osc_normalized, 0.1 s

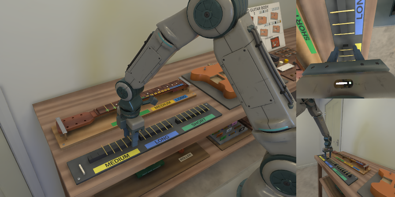R 491 177 23, 1 0 -100, -100 0 -1, 46. Base. Camera -46 468 650, 67 -45 -59, -54 -84 3

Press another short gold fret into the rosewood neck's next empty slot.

[0.028, -0.013, 0.052, 0.000, 0.000, 0.000, 0.34, 0.000, 0.000, 0.000]
